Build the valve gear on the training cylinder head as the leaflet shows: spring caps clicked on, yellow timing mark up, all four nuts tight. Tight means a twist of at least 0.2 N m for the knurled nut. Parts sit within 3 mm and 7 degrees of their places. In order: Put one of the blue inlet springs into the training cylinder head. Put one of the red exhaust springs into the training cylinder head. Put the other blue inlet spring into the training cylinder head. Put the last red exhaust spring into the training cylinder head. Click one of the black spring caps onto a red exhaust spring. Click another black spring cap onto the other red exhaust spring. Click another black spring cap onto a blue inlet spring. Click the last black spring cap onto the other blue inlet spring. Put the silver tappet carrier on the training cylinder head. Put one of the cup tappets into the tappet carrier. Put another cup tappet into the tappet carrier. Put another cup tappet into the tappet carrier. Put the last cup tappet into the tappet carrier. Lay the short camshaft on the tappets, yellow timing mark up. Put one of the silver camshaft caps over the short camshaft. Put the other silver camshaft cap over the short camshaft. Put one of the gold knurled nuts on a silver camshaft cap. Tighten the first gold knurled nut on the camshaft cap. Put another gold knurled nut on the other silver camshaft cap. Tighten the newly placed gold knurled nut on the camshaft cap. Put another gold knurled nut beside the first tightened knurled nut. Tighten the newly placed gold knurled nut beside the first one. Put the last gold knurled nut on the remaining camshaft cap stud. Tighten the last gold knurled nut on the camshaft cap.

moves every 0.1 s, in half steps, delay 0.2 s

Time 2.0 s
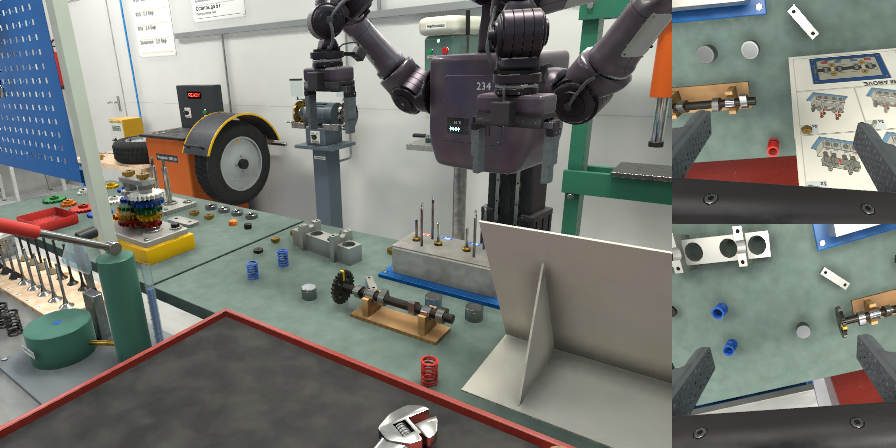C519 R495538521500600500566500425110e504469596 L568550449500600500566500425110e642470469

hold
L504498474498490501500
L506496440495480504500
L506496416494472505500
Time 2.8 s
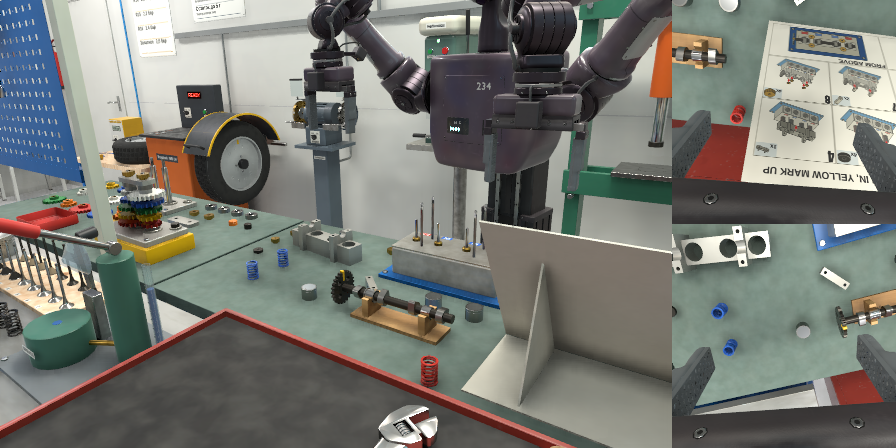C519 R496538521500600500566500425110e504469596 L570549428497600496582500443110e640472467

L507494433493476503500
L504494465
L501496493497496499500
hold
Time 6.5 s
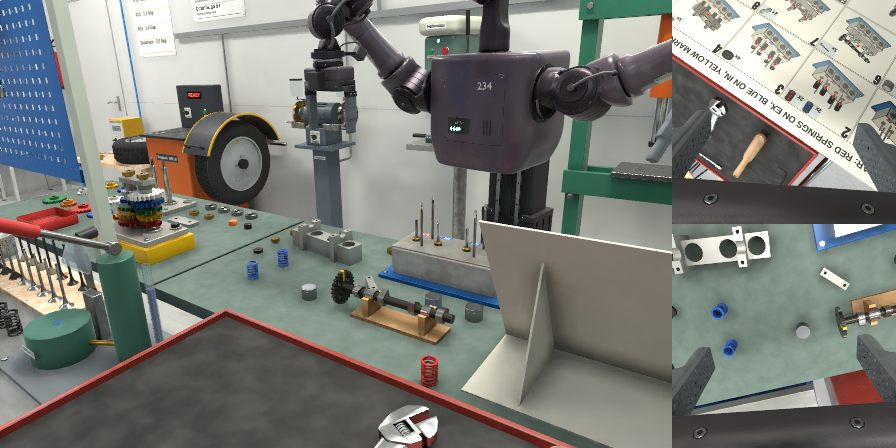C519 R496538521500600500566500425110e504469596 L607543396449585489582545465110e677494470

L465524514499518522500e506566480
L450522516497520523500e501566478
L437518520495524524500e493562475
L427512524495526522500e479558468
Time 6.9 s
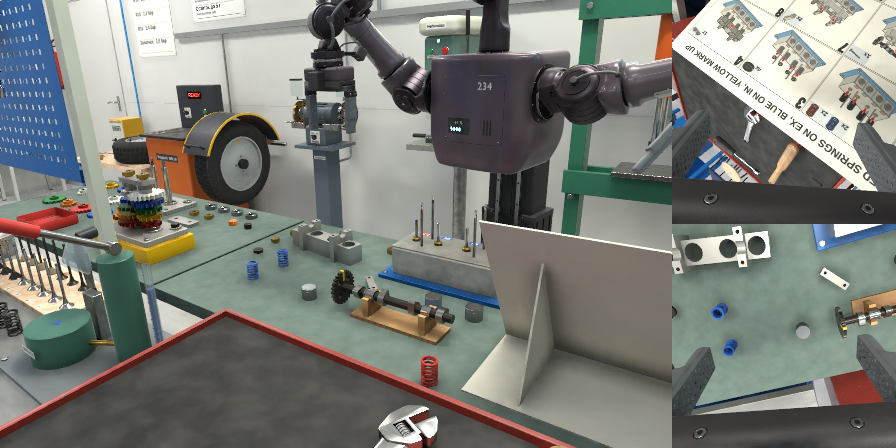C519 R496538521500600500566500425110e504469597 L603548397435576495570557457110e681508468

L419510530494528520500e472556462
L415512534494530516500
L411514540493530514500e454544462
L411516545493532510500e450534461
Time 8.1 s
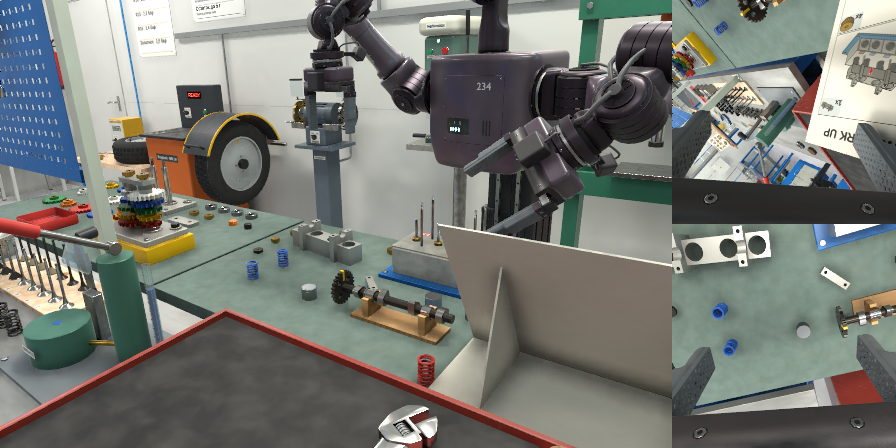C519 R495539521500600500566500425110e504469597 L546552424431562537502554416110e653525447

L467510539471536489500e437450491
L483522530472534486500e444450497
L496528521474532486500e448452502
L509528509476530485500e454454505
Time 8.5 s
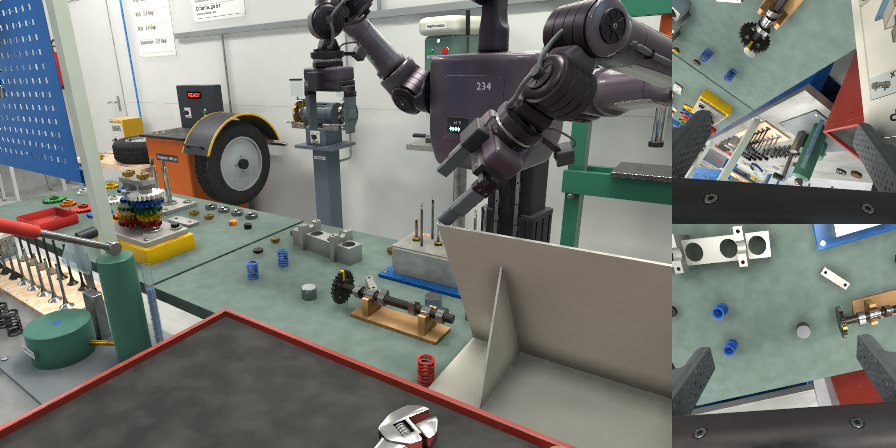C519 R496538521500600500566500425110e504469597 L537553433445574540480535408110e640515445

L516522502476528485500e456450509
L519516494476526485500e459450512
L525512487477524484500e460454514
L528506481479520483500e464456517
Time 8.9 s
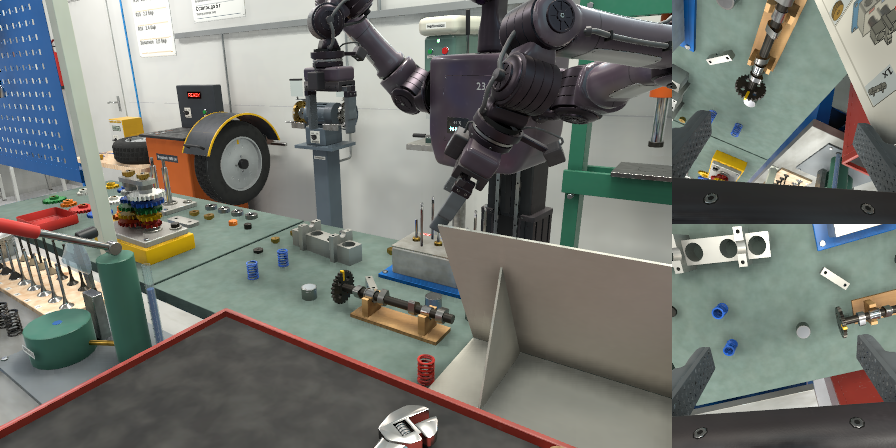C519 R496538522500600500566500425110e504469597 L539558434463586535462521410110e632505446

L530500475479518483500e467456519
L534492474480516485500e472456519
L536486473480514485500e474460520
L536482473481512487500e477464521
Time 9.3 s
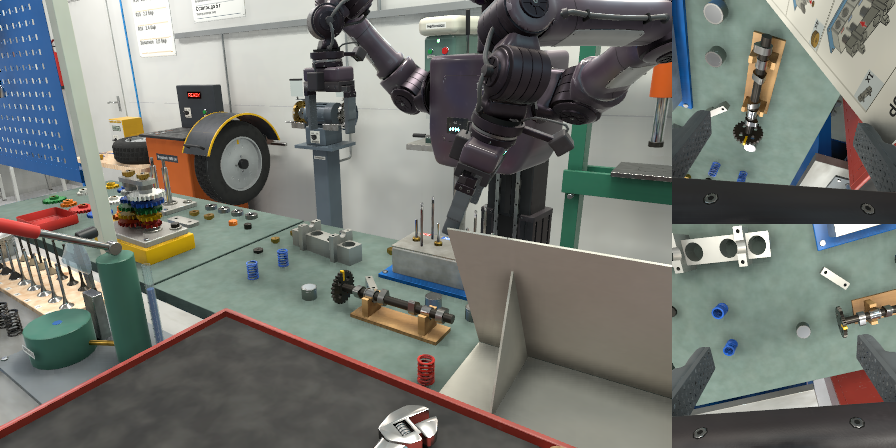C519 R495538521500600500566500425110e504469597 L544560430477594526451512413110e625495450

L534480474483512488500e479466521
L532478474484510490500e480468520
L530476475486508489500e483472521
L531478477487506491500e481476517
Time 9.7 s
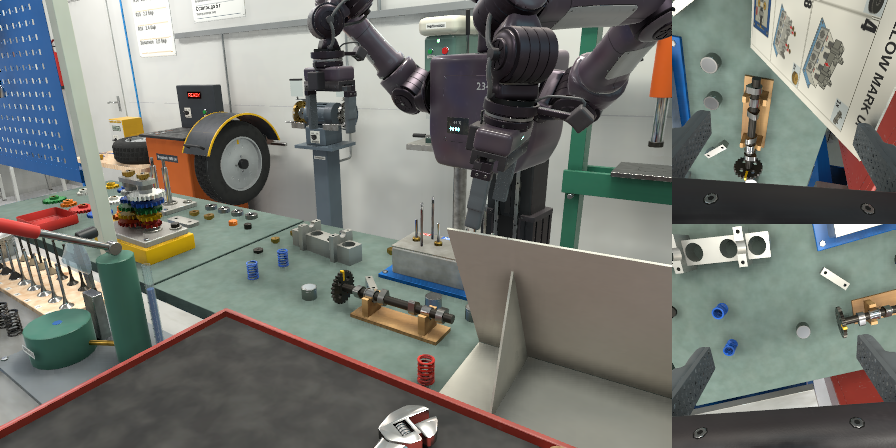C519 R496538522500600500566500425110e504469597 L551557423489598515444506418110e623486454

L527478481490504492500e485480516
L524480485490504493500e484484514
L520480486490504493500e486486513
L516484491493502494500e486490508
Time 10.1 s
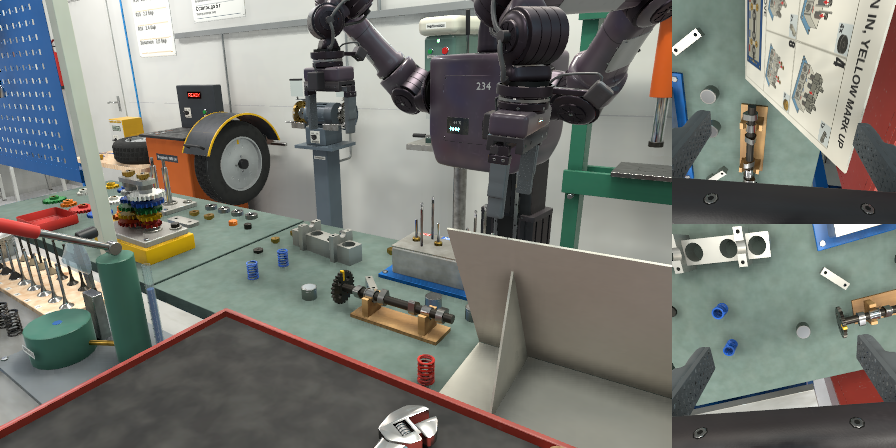C519 R496538521500600500566500425110e504469597 L558551416496600505440502420110e621481458

L513488494e487492506
L508494499497500499500e488496503
L504496500e489500500
hold
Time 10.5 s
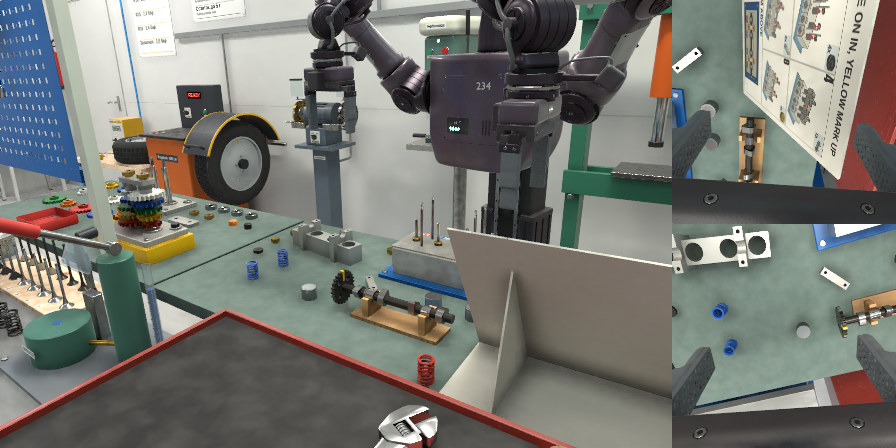C519 R496538521500600500566500425110e504469597 L561548414499600501439500421110e621478460

hold
R500502504500500500460 L498500505499500498460
R491518509500494500460e498502501 L487506510500502500460
R478538514500486500460e497502508 L471516518500504500460
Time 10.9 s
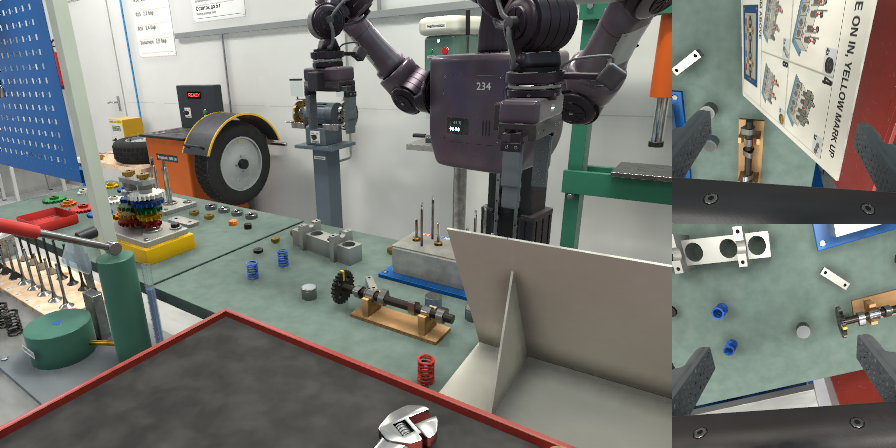C519 R496538521500600500566500425110e504469597 L562548413500600500439500421110e621478461

R467556519500466500500e486510513 L452532526500506500500
R461570524498446501500e477520513 L438542533500508500460
R457580526498436501460e471528513 L432546533500508500461
R457584526500432500460e467534509 L435546532500508500500
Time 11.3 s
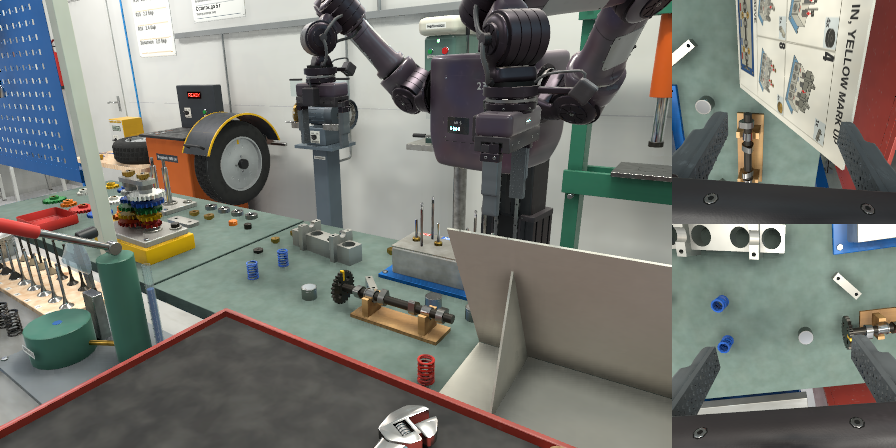C519 R491546524500600501576501435102e503470599 L555552416500600500436500423084e617479460

R457584526500430500472e467536504 L447542524498508501500
R459584525498430501500e461546507 L459540512498506501500
R461582524498430501500e459554506 L467550495500506500500
R459582525498430501500e460560505 L472566482500508500500
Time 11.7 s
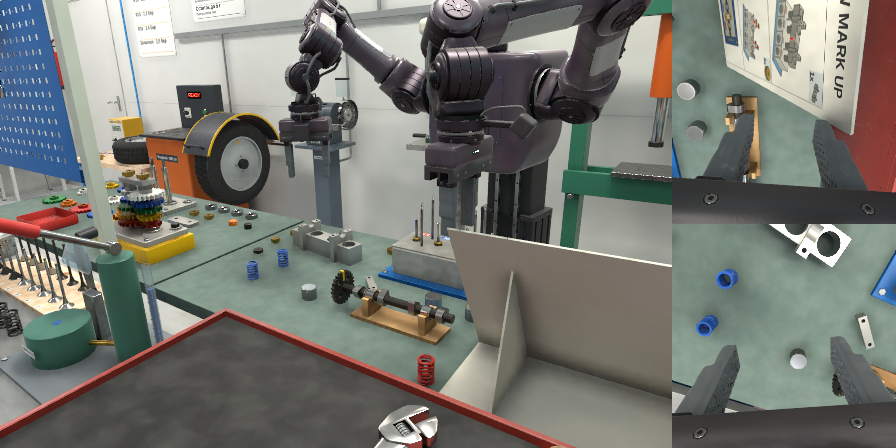C519 R480567530500600500599500488066e496477602 L540564423501600500431500427045e608483460

R456584524500432500500e460568505 L474582477501510502500
R458584523501432502500e464568503 L478594479501510502500e462572480
R460580523499432503500e470562502 L486600484498506501500e470584476
R463576521498436501500e475562503 L495606489e474580481
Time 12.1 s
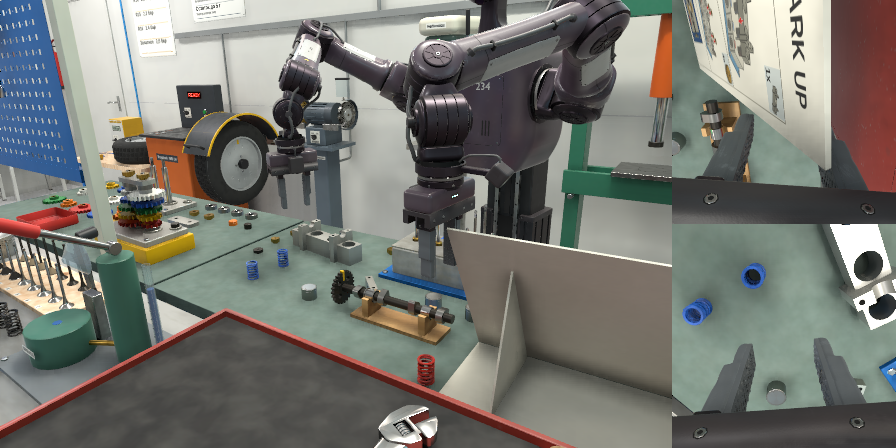C519 R471586535501600500592499540045e487490605 L533580419501600500427501432045e599491458

R469566518498448501500e480554500 L498590495e479570488
R476556515499462503500e485546496 L500580500e485562491
R481546506501478502500e489540494 L500588509e491562491
R484536498 L499594512e502562486
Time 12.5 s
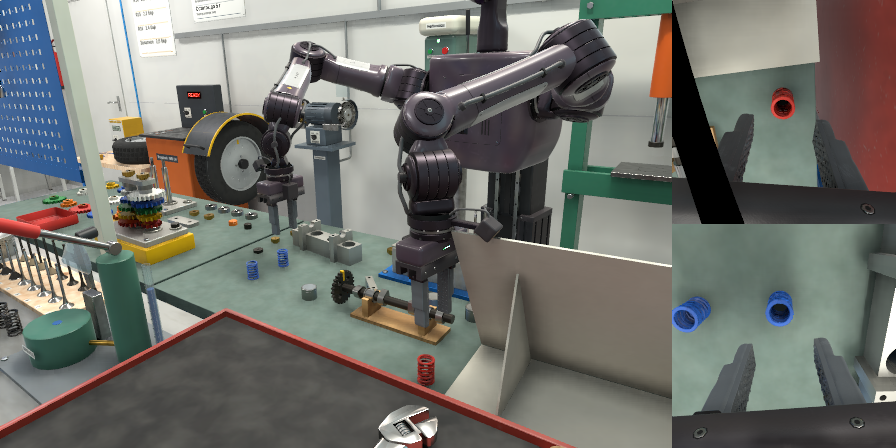C519 R464601540501600499569500573045e482503606 L531595416502600496426499433045e594505454

R504488489500504500500e501492497 L497504493501500502500e498500501
R509474487
hold
hold
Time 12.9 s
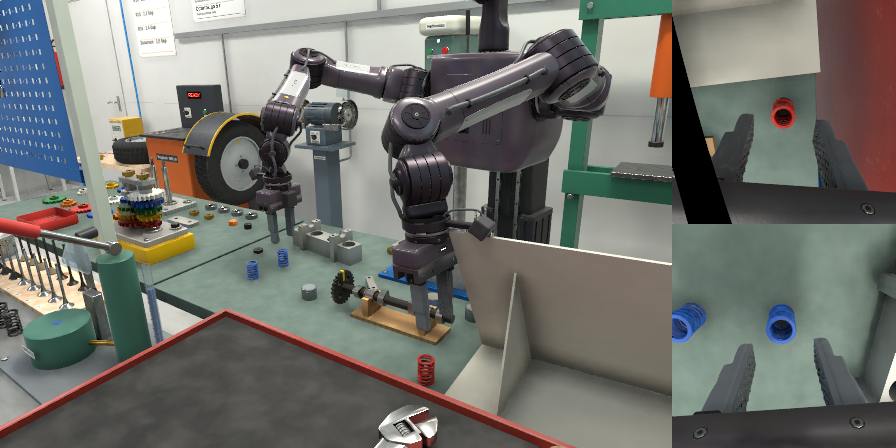C519 R462605540500600499563501578045e480507606 L531595414508599492426500433045e588509457

hold
L506512504
L503512503
L503510503
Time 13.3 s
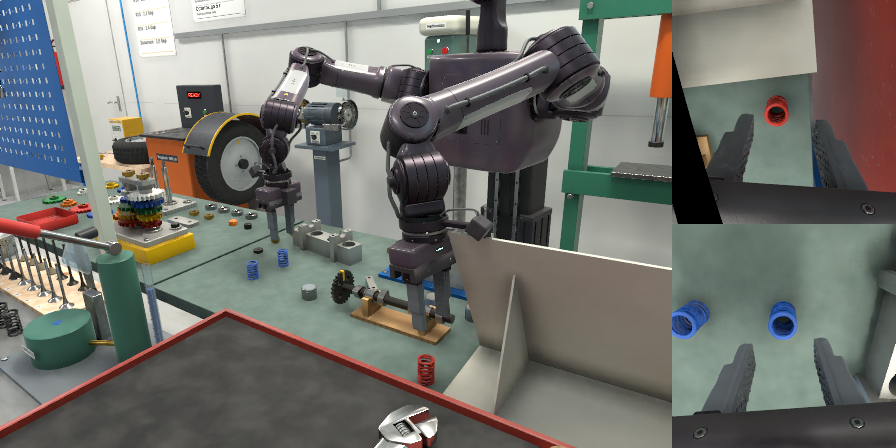C519 R462605541500600499563501577045e481506607 L530596414507599492426500433045e589507456

L503508503
L503506503
L503506501
L503504501
hold
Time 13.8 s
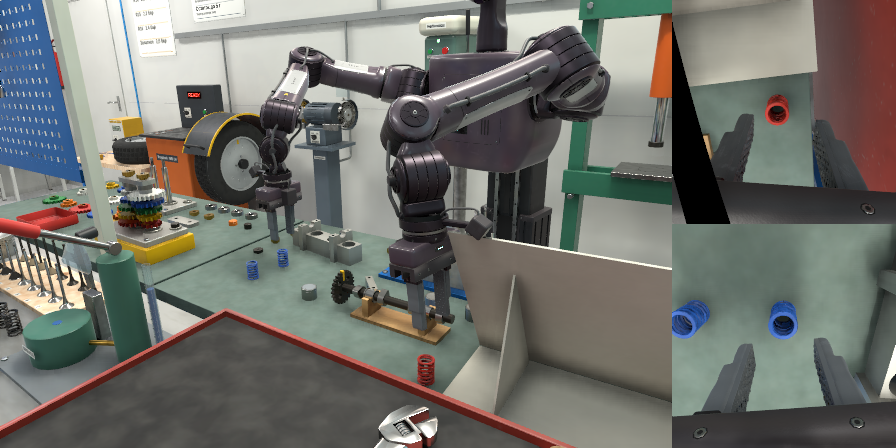C519 R462605540500600499563501578045e481506607 L530595414507599492426500433045e589507456

L505502502
L505502502505500506485
L503494501
L503484501
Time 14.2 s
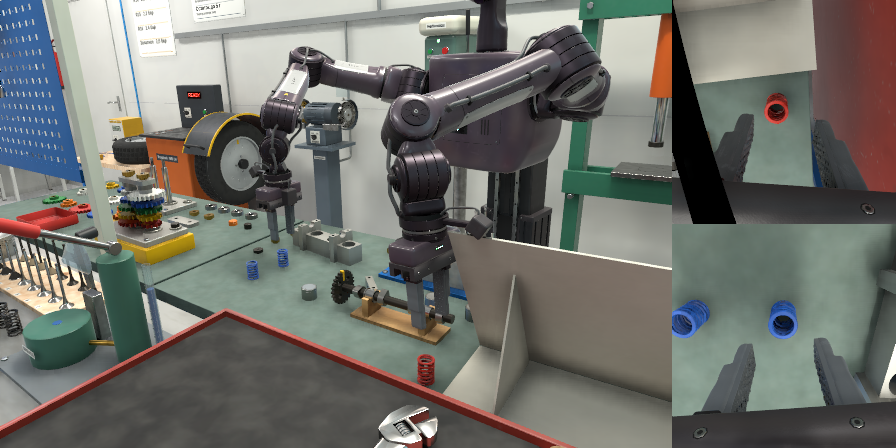C519 R462605540500600499563501578045e481506607 L530595415506600493426500433045e590507456

L501480502
L499478507
L489480520503506501500
L477482532503518501500
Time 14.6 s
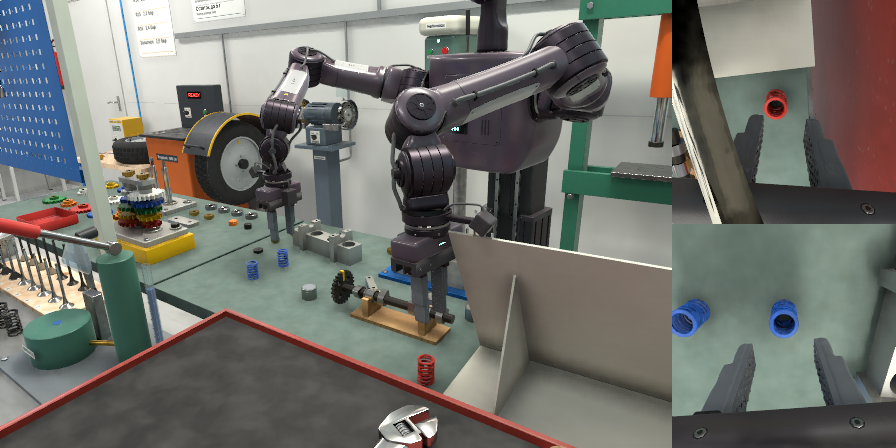C519 R462605540500600499563500578045e481506607 L530593414504600495426499433030e591506456

L470486544505532502500
L467488554506542504500
L475492551506550504500
L489496538503556503500
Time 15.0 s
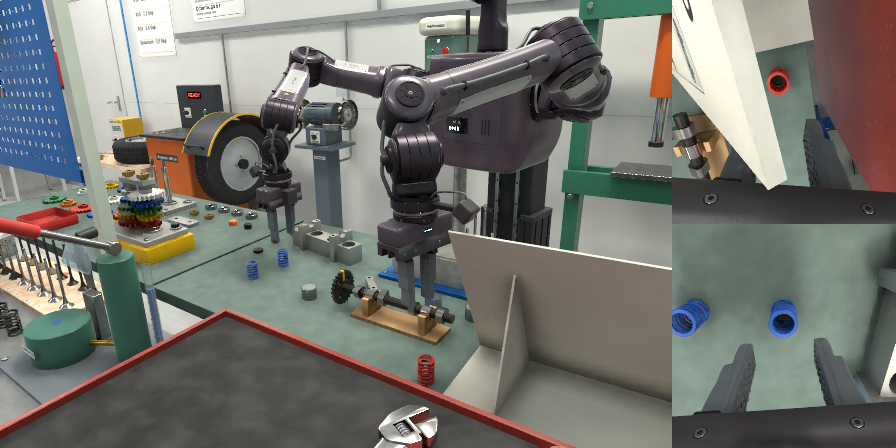C519 R462604540500600499563501578045e481506607 L526589419503600496420500440030e589503458

L498498529503564503500
L503500527503572503500
L505502526502580504500
L508504523502586504500e508502494
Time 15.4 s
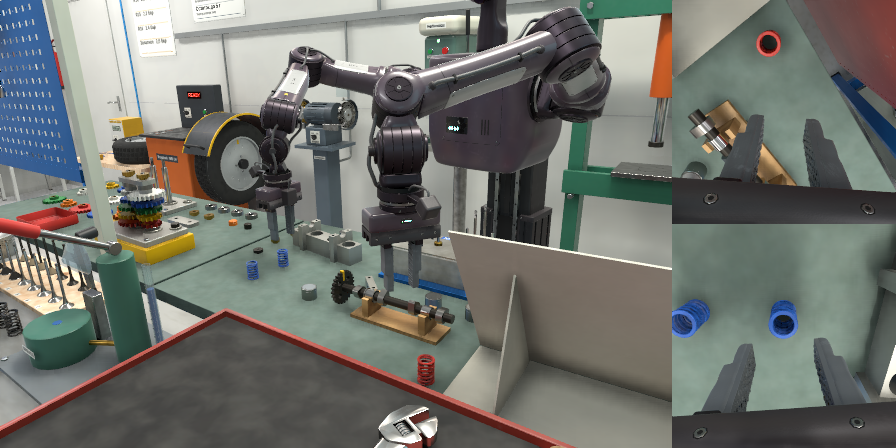C519 R462605540500600499563500578045e481506607 L521588429500600499403500477030e590500458

L507506521502590504500e507514490
L509508520500590504500e504508494
L510508517499590503500e503506497
L513506514498588501500e500500500
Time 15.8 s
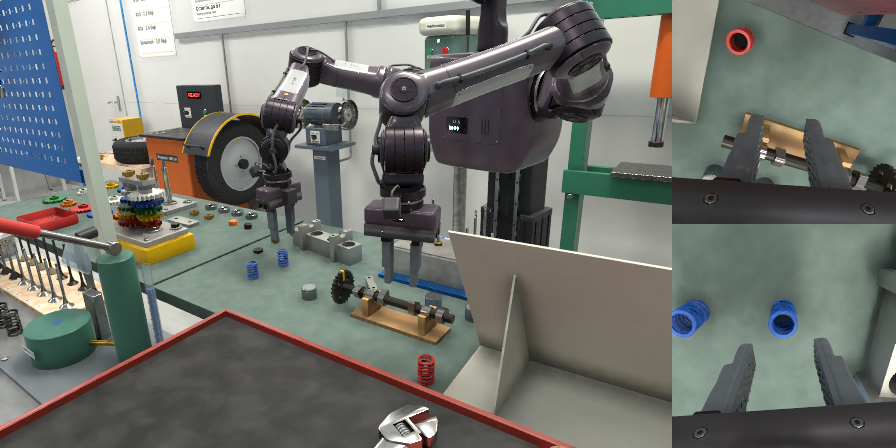C519 R462605540500600499563501578045e481506607 L522589435498600502412497547030e593499457

L516508510497588497500e494506501
L516508506493590494500
L520512504493592490500e483500510
L522512501493594485500e476498515
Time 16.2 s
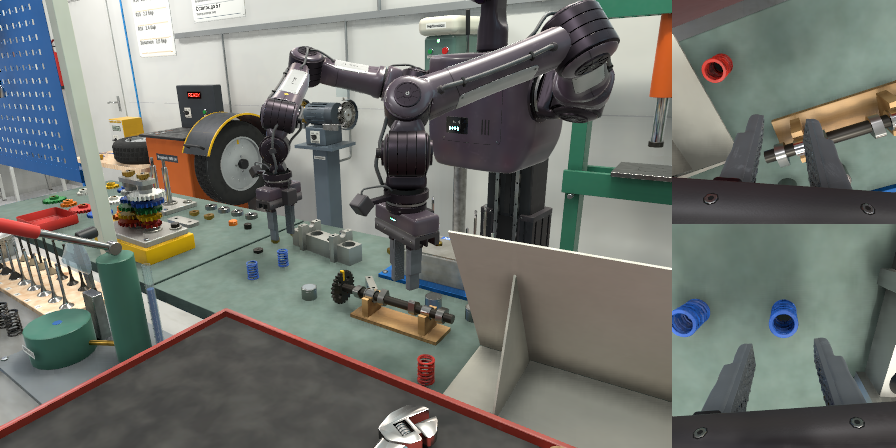C519 R462604540500600499563501578045e481506607 L524591438499600502461498592030e595499456

L526516499494592483500e472500515
L525514497495588480500e468502517
L527514497496580477500
L528514498496572476500
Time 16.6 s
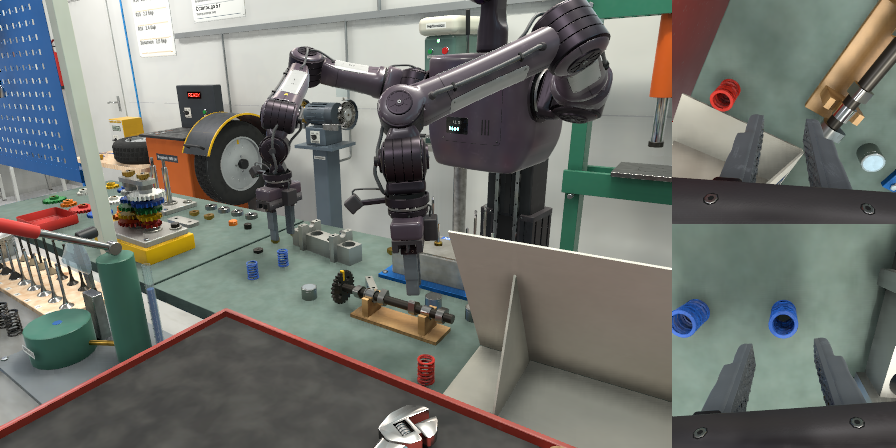C519 R462605540500600499563500578045e481506607 L527594438507600495522503597030e592497458

L528512498498562477500e473508514
L528512498501552478500e480514509
L530514498502546479500
L531512497500542480500
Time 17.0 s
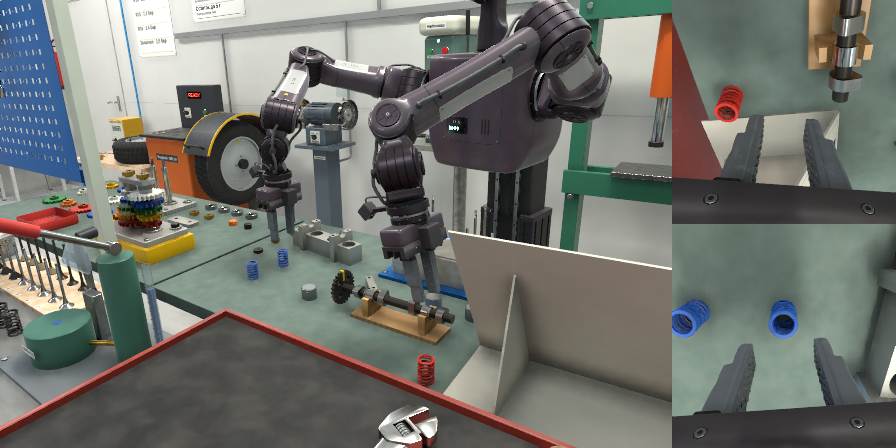C519 R462605540500600499563501578045e481506607 L533597437519597484576496564030e587497462

L531510497500538480500
L533510496502534479500
L533510496502530479500
L535510495501526482500
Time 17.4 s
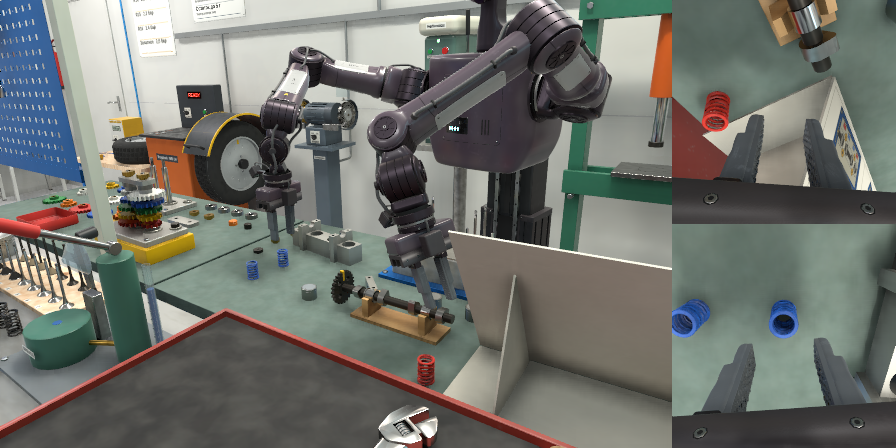C519 R462605540500600499563500578045e481506607 L539600436528593476591482536030e584496464

L538510496499522483500
L537508494497516484500
L527506497498508490500e493512499
hold
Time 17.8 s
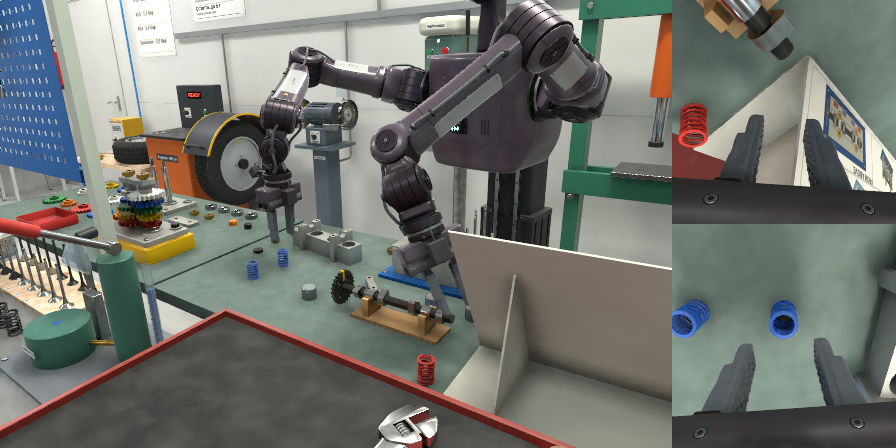C519 R462605540500600499563500578045e481506607 L546603435535589470593468517030e582496466

L504500500500500500500
hold
hold
hold
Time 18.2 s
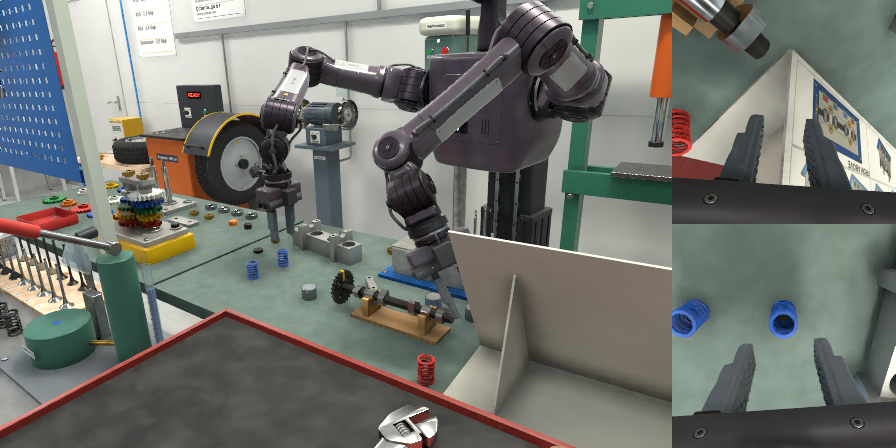C519 R462605540500600499563500578045e481506607 L549604434538587468592464514030e582497466

hold
L505498498
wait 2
L504500500
L507508497
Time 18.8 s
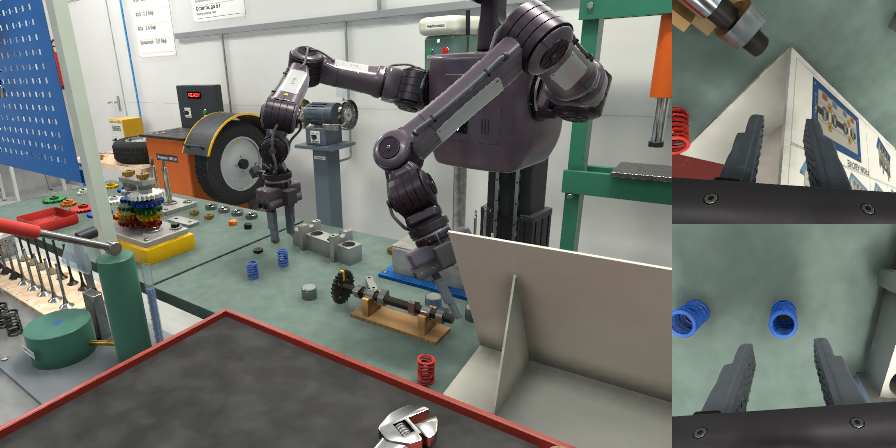C519 R462605540500600499563500578045e481506607 L550603434538587468592464514030e582497466

L511518495
L512520492
L514520492e501524488
L516520493
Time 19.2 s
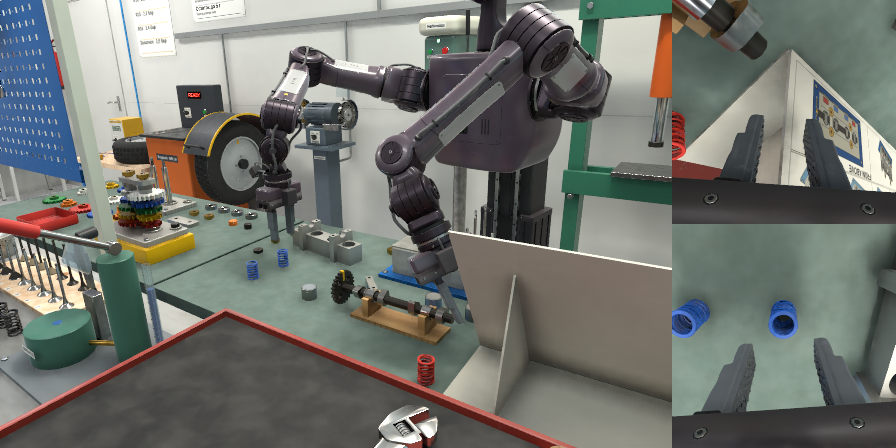C519 R462605540500600499563501578045e481506607 L551606433538587468592464514030e582498465

L517516494
L522508499
L526502504
L526498508
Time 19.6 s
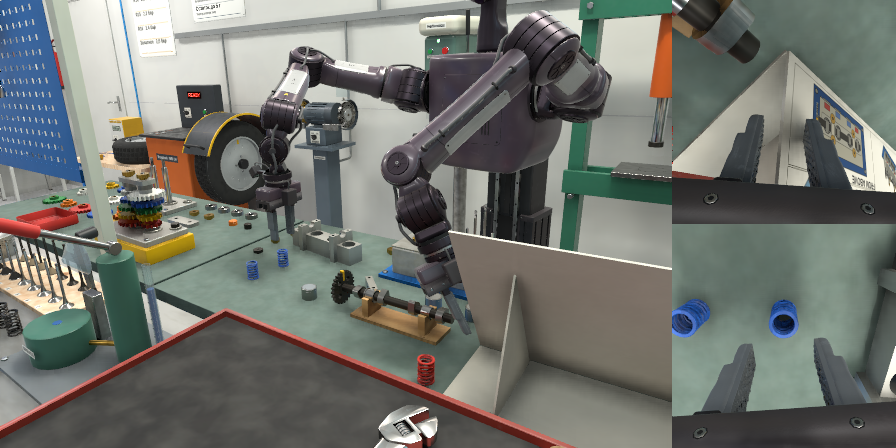C519 R462605540500600499563500578045e481506607 L554610431538587468592464514030e583501463

L525498513
L525498513
L525498513
L525498513
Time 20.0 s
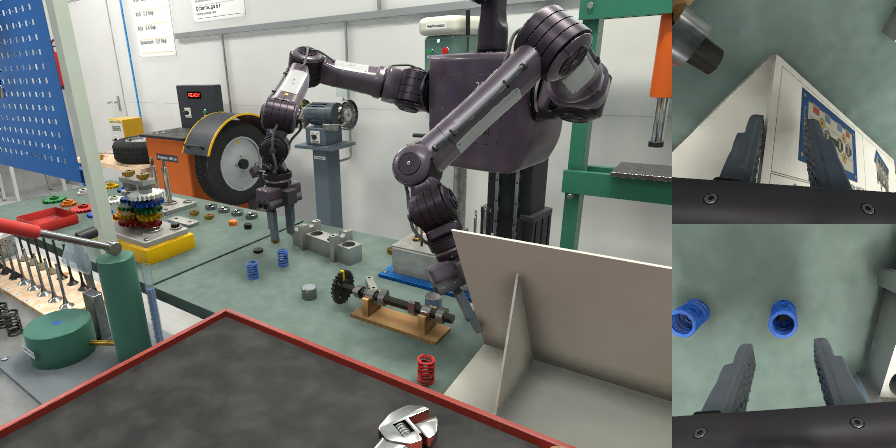C519 R462605540500600499563501578045e481506607 L558610433538587468592464514030e587499461

L525498511
L525500511
L525500513
L525500513
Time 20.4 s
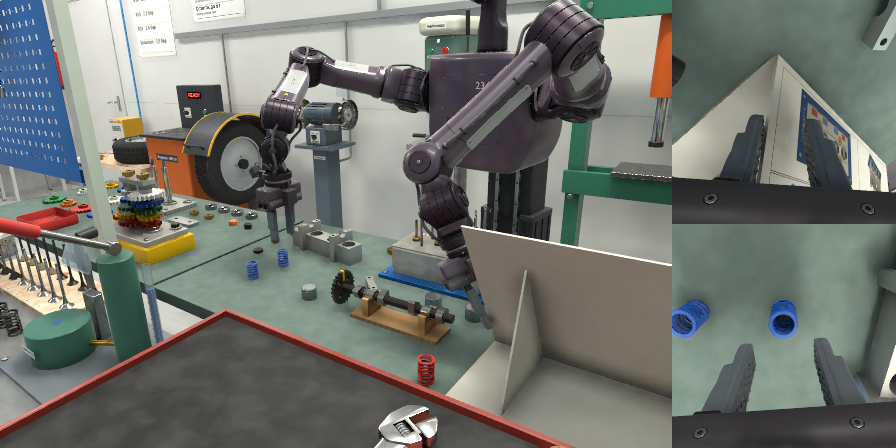C519 R462605540500600499563500578045e481506607 L564610435538587467593465514030e590498459

L525498513
L523498512
L519498509
L511500506
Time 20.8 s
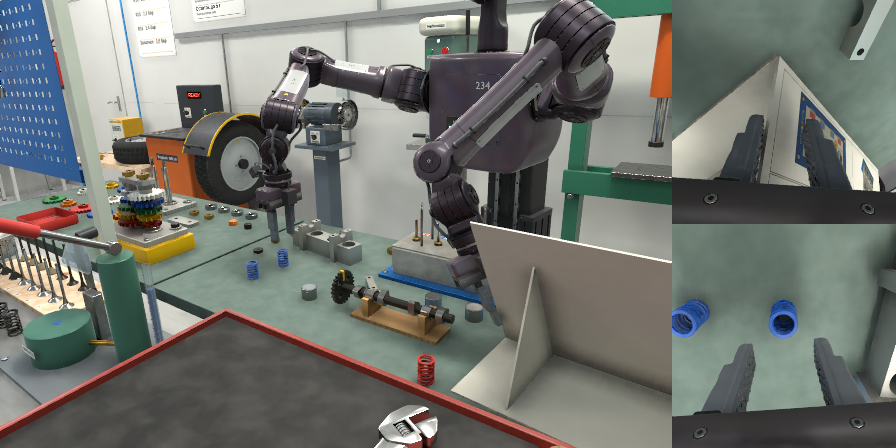C519 R462605540500600499563500578045e481506607 L568610438538587468592464514030e594496458

L505500502
hold
hold
L503498501500500500515
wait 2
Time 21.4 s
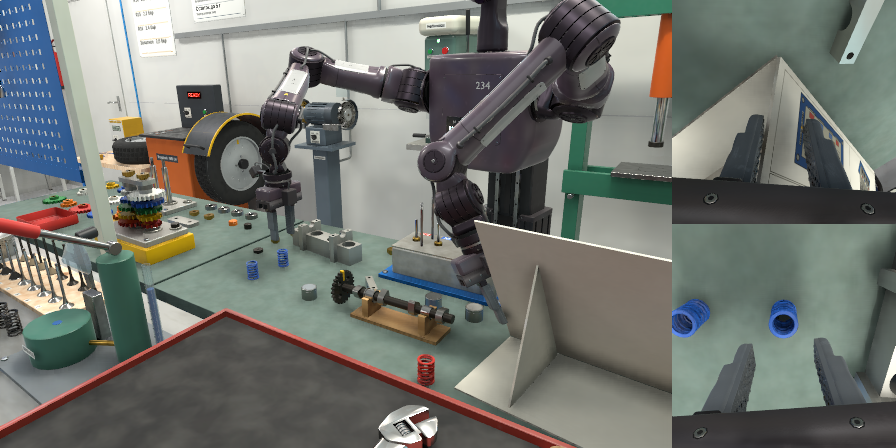C519 R462605540500600499563500578045e481506607 L571610439538587468592464514030e595496457

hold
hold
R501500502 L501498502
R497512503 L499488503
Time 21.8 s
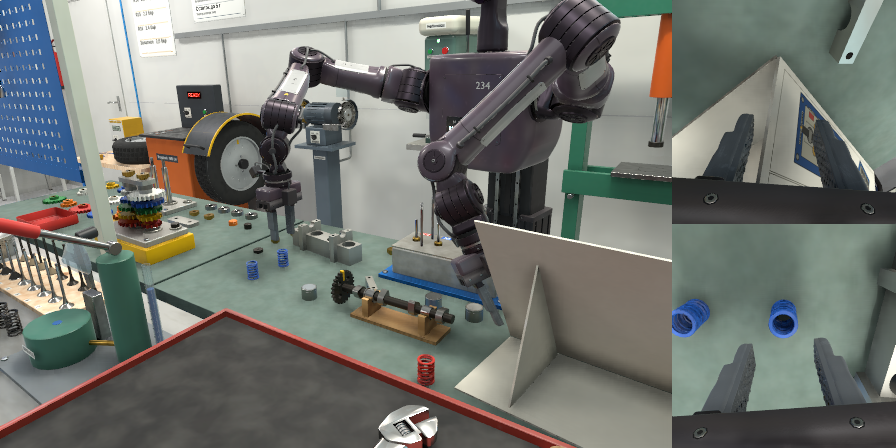C519 R462605540500600499563500578045e481506607 L571610439538587468592464514045e595496457

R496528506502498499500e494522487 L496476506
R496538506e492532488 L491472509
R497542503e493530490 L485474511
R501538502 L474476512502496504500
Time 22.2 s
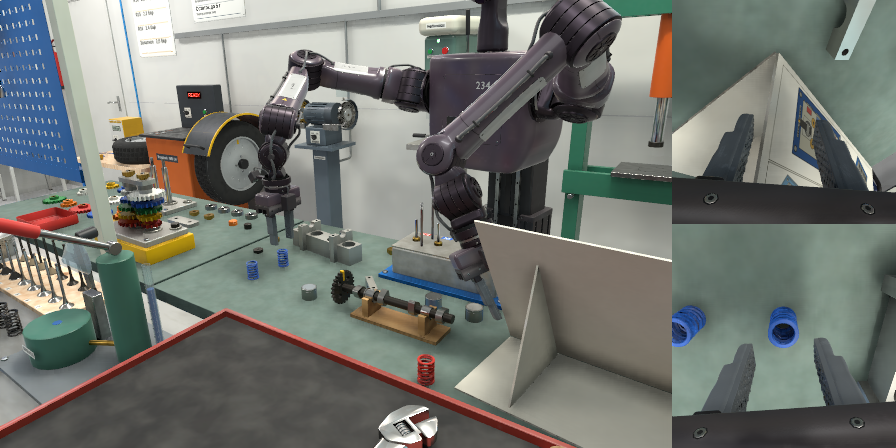C519 R461608541500600500563500578045e480508607 L570607439538587468592464514045e596494458

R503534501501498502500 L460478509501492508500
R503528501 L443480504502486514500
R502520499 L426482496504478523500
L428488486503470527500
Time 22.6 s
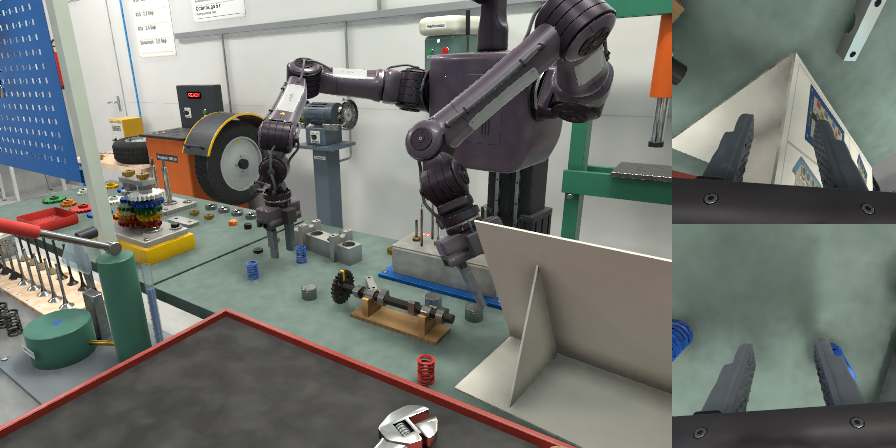C519 R461618541500600501562499579045e479513605 L562602442536588470593468517045e594492460

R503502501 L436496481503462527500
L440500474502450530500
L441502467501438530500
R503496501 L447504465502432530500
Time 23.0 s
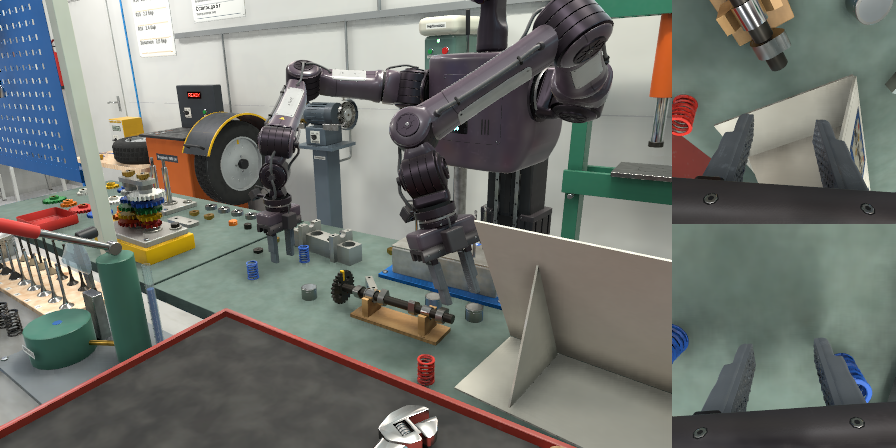C519 R461620541500600501562499579045e479515604 L548600439526594479592483536045e593494459

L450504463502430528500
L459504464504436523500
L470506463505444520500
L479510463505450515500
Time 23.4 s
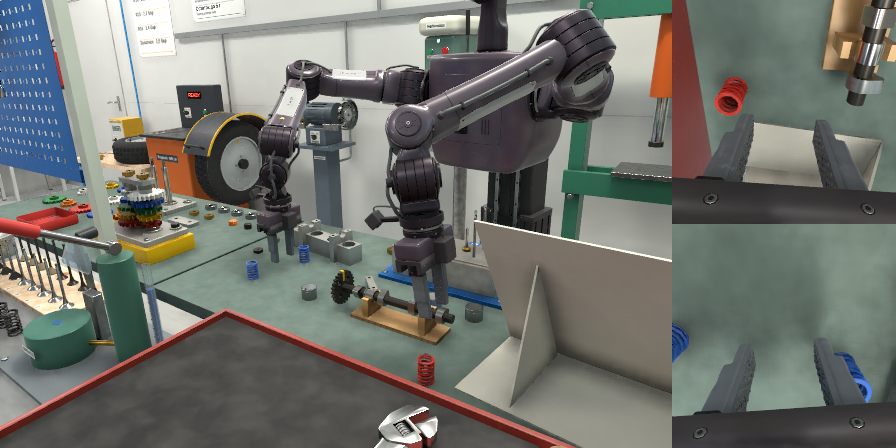C519 R461619541500600501562499579045e479515604 L534601431511599491559501581045e594502456

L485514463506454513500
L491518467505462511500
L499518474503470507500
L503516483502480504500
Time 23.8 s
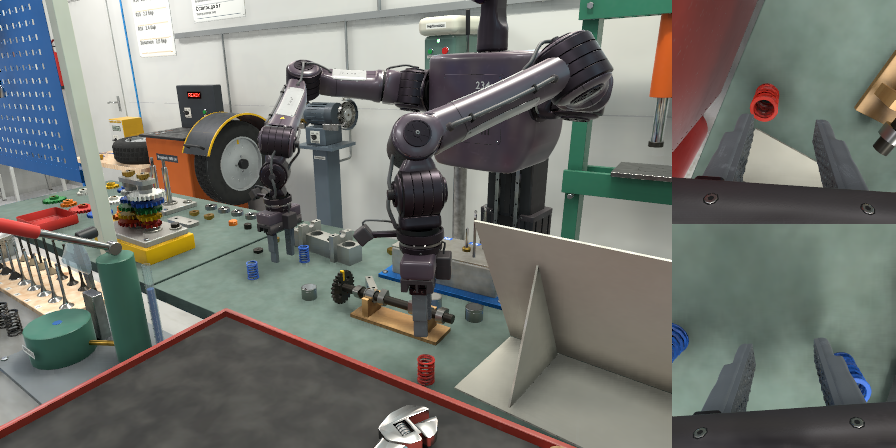C519 R461619541500600501562499579045e479515604 L529603423503600498528501596045e593509454

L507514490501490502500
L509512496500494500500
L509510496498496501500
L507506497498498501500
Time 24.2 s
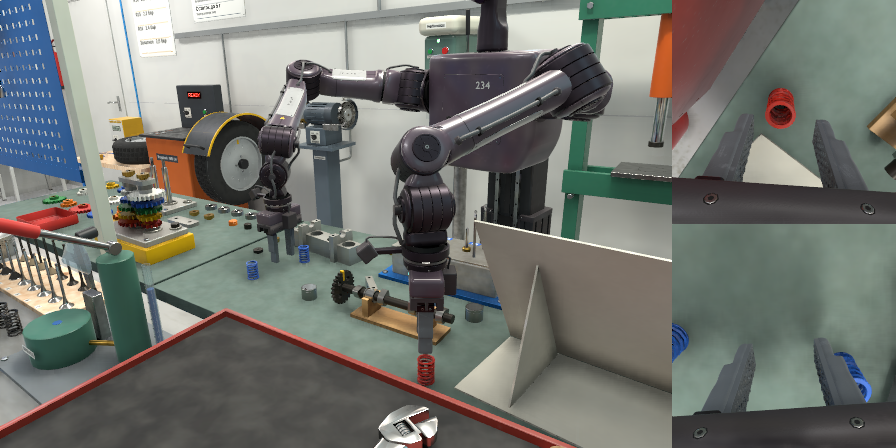C519 R461619541500600501562499579045e479515604 L528607419500600500512500599045e592513453

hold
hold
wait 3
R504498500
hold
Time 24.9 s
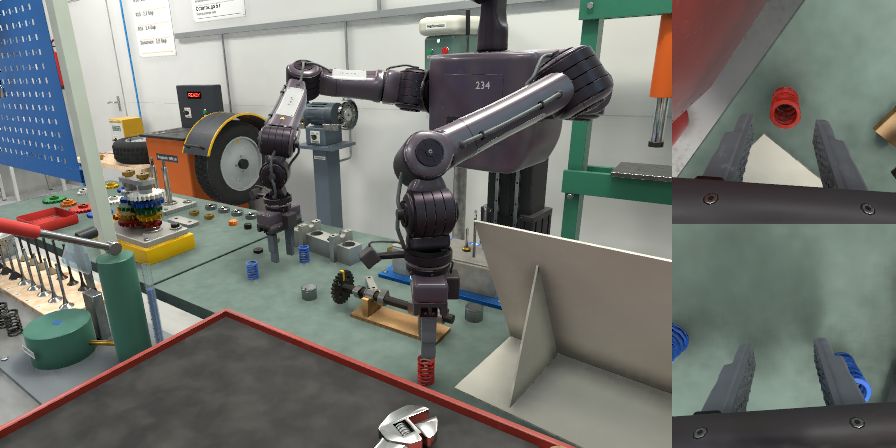C519 R461619541500600501562499579045e479515604 L529609418500600500510500599045e593514453

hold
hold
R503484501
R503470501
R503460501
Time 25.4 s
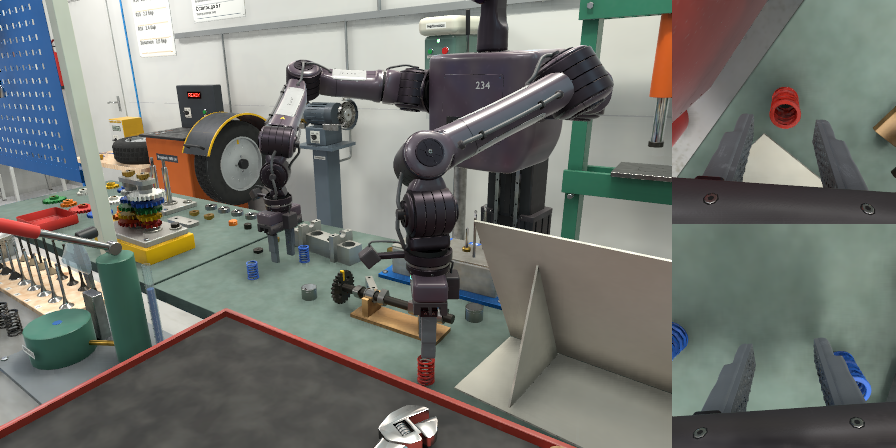C519 R461619541500600501562499579045e479515604 L529609418500600500510500599045e593514453

R503458501
R501464502
R502472504
R503484501
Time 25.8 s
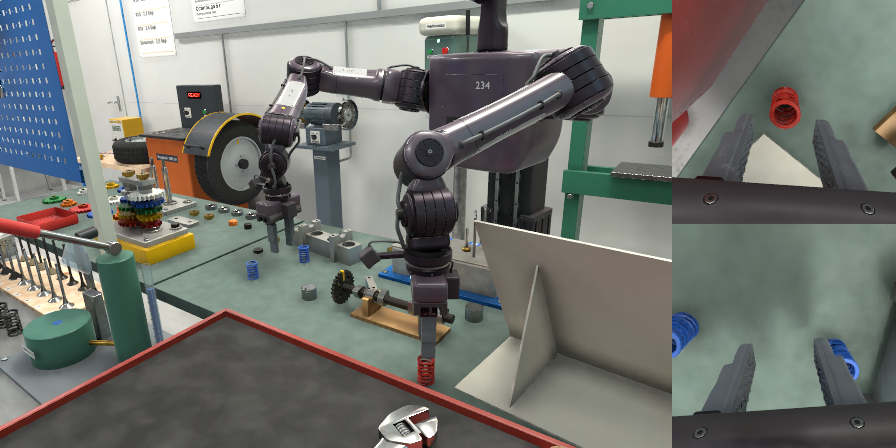C519 R461612541500600501562500579045e479512606 L529608418500600500510500599045e593514453

hold
hold
hold
R509496505
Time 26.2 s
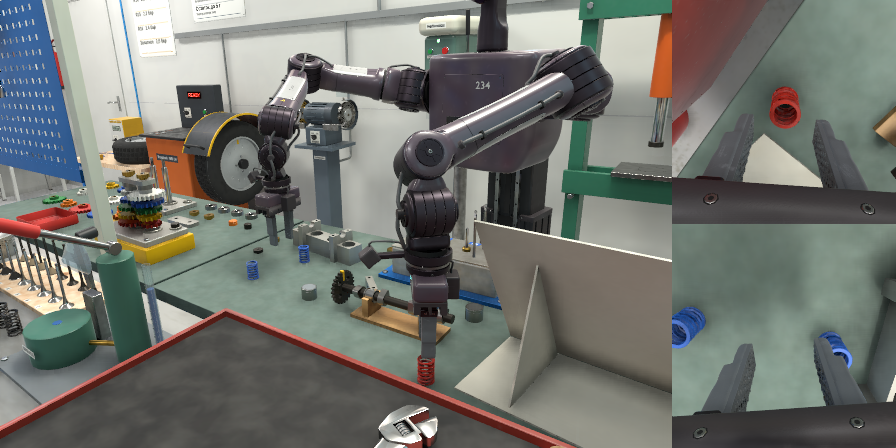C519 R461608541500600501562500579045e480510607 L529608418500600500510500599045e593514453

R519492507
R532492512
R544496515498502501500
R546498514e502498514
